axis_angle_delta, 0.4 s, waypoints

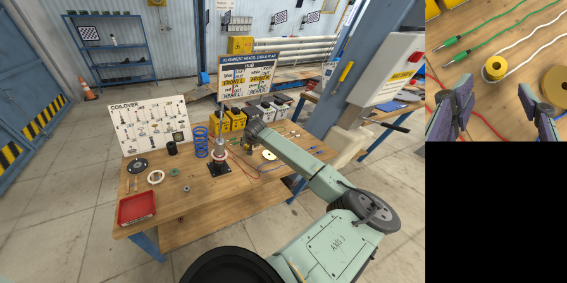R 860 5 91, 57 3 -82, 6 -100 0, 58. Base. Head 17 41. Camera 237 25 624, 72 22 -66, 30 -96 0

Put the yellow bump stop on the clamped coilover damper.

position: 5.4 0.3 -6.2; rotation: -0.20 -0.84 -0.50 0.7
base: 0.0 0.0 0.0
head: -0.2 0.0
